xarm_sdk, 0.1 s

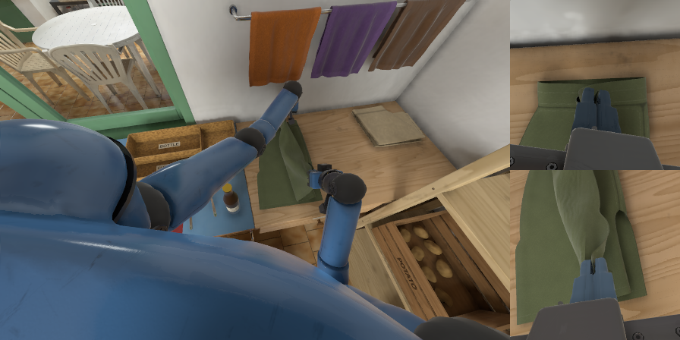R 460 -58 973, 55 27 -79, 44 -90 0, 3. L 803 147 898, 41 14 -90, 32 -95 0, 5. Base. Head 22 60. Camera 92 25 1537, 46 19 -87, 37 -93 0
right.set_servo_cartesian([459.8, -57.9, 973.3, 179.9, -38.1, 26.4])
right.set_gripper_position(28)
left.set_servo_cartesian([802.6, 146.9, 898.5, 179.9, -25.3, 18.7])
left.set_gripper_position(42)
base.move(0.0, 0.0, 0.0)
head.move(21.9, 59.9)

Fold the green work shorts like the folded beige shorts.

right.set_servo_cartesian([478.3, -85.3, 981.7, 179.8, -39.6, 20.9])
right.set_gripper_position(19)
left.set_servo_cartesian([806.3, 135.4, 903.0, 180.0, -25.8, 18.2])
left.set_gripper_position(19)
head.move(21.9, 59.8)
